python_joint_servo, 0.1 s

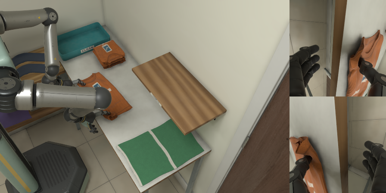R joints 75 21 -148 110 -8 -71 -30, 430 -147 736, 65 0 -76, -76 0 -65, 112, tips 0 -66 145, 23 64 146, 0 63 147, -23 64 146. L joints 76 13 -148 111 -31 -73 -4, 416 136 744, 66 0 -75, 75 1 66, 80, tips 0 50 145, 23 -48 147, 0 -48 147, -23 -48 146. Torso joints 794. Base. Camera 151 -1064 2130, 33 53 -78, 85 -53 1
right.servo_j([1.301, 0.365, -2.583, 1.923, -0.137, -1.235, -0.525])
right.gripper.move(0.112)
right.move_thumb(0.000, -0.066, 0.145)
right.move_index(0.023, 0.064, 0.146)
right.move_middle(0.000, 0.063, 0.147)
right.move_ring(-0.023, 0.064, 0.146)
left.servo_j([1.322, 0.233, -2.576, 1.946, -0.538, -1.282, -0.064])
left.gripper.move(0.080)
left.move_thumb(0.000, 0.050, 0.145)
left.move_index(0.023, -0.048, 0.147)
left.move_middle(0.000, -0.048, 0.147)
left.move_ring(-0.023, -0.048, 0.146)
torso.move(0.794)
base.move(0.000, 0.000, 0.000)

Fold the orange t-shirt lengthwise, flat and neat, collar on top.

right.servo_j([1.300, 0.366, -2.584, 1.923, -0.132, -1.234, -0.530])
right.gripper.move(0.111)
right.move_index(0.023, 0.064, 0.147)
right.move_ring(-0.023, 0.064, 0.147)
left.servo_j([1.324, 0.234, -2.576, 1.946, -0.538, -1.273, -0.065])
left.gripper.move(0.077)
left.move_thumb(0.000, 0.047, 0.145)
left.move_ring(-0.023, -0.048, 0.147)
